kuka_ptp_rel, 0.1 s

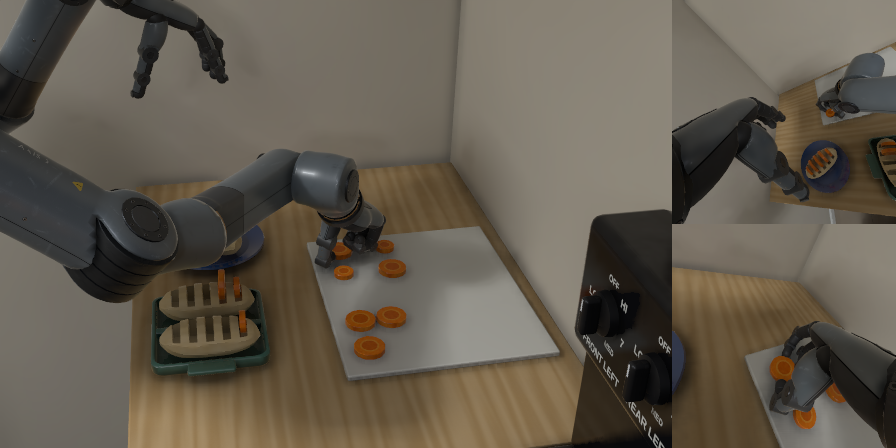R joints 40 29 -46 67 49 -43 22, 689 -116 907, -8 22 -97, 96 28 -1, 21, tips 17 20 107, 26 71 109, 6 44 72, -13 40 64. L joints 31 -6 -32 117 -12 -115 35, 505 7 1187, 0 0 -100, -100 0 0, 96, tips 17 13 122, 29 -106 123, 6 -107 125, -18 -107 121. Torso joints 801. Base. Camera 26 -1090 1637, 48 72 -50, 83 -56 0

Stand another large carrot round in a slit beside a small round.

R: PTP_REL {A1 0.10, A2 -0.10, A3 -0.03, A4 -0.24, A5 0.10, A6 0.04, A7 -0.11}
R: GRIP(17.2)
R: SET_middle({middle_x 0.0, middle_y 0.0, middle_z -1.2})
R: SET_ring({ring_x 0.0, ring_y 0.0, ring_z -1.2})
L: PTP_REL {A1 0.03, A2 0.01, A3 0.07, A4 -0.10, A5 0.06, A6 0.07, A7 -0.02}
